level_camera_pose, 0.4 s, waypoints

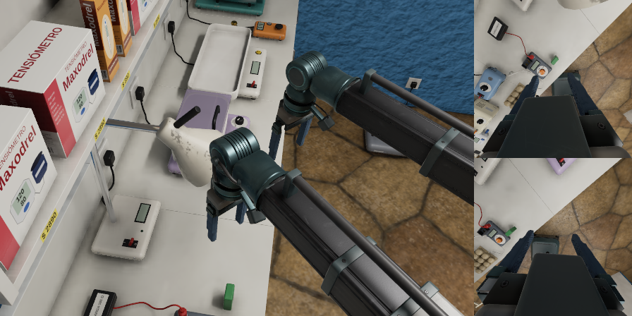R 162 756 718, -3 100 4, 80 0 59, 80. L 19 756 488, -2 100 3, 79 0 62, 60. Camera 1105, 4 74 67, 100 -5 0
R540689430497600504580500559080 L505689372498600503579500562060

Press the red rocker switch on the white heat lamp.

R548686433482595524580500560080 L495687372482597517569500573000
